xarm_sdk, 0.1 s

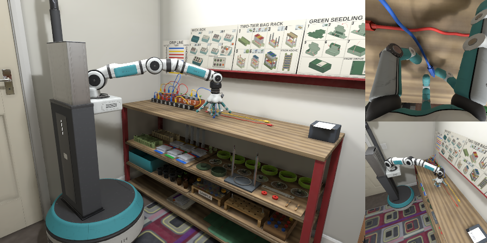R 663 -436 796, 2 1 -100, -77 -64 -2, 40, tips 0 -28 133, 113 -37 129, 16 23 133, -16 23 132, -113 -36 129. Base. Camera -622 -1312 1173, 71 65 -27, 68 -74 2
arm.set_servo_cartesian([663.3, -435.8, 795.5, -178.7, -0.3, -50.0])
arm.set_gripper_position(215)
arm.move_thumb(0.0, -27.8, 132.8)
arm.move_index(113.3, -37.1, 128.7)
arm.move_middle(16.4, 22.9, 132.5)
arm.move_ring(-16.2, 23.0, 132.4)
arm.move_little(-113.0, -36.1, 129.2)
base.move(0.0, 0.0, 0.0)

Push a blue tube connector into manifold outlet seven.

arm.set_servo_cartesian([666.3, -434.6, 781.3, -178.2, -0.1, -50.3])
arm.move_thumb(0.0, -28.0, 133.0)
arm.move_index(113.7, -37.3, 128.3)
arm.move_middle(16.4, 23.0, 132.6)
arm.move_ring(-16.8, 23.7, 132.3)
arm.move_little(-113.3, -36.2, 129.0)
base.move(0.1, -0.1, 0.0)
